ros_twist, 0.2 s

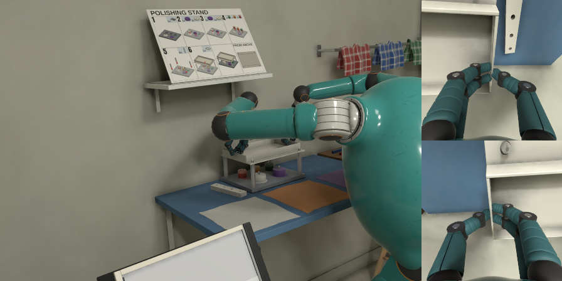R 618 -102 141, 37 1 -93, -1 100 1, 0, tips 0 -8 144, 12 6 143, -12 6 145. L 628 185 150, 40 8 -91, -2 100 7, 0, tips 0 7 144, 12 -7 145, -12 -7 145. Base. Camera -725 1092 558, 84 -50 -21, -52 -85 -7

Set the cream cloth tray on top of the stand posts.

right_twist: {linear: {x: 0.000, y: 0.000, z: -0.017}, angular: {x: 0.00, y: 0.00, z: 0.00}}
right_gripper: {position: 0.000}
right_thumb: {thumb_x: 0.000, thumb_y: 0.011, thumb_z: -0.015}
right_index: {index_x: 0.000, index_y: 0.000, index_z: 0.000}
right_middle: {middle_x: 0.000, middle_y: 0.014, middle_z: 0.010}
left_twist: {linear: {x: 0.000, y: 0.000, z: -0.019}, angular: {x: 0.00, y: 0.00, z: 0.00}}
left_gripper: {position: 0.000}
left_thumb: {thumb_x: 0.000, thumb_y: 0.000, thumb_z: 0.000}
left_index: {index_x: 0.000, index_y: 0.000, index_z: 0.000}
left_middle: {middle_x: 0.000, middle_y: 0.000, middle_z: 0.000}
cmd_vel: {linear: {x: 0.000, y: 0.000}, angular: {z: 0.00}}
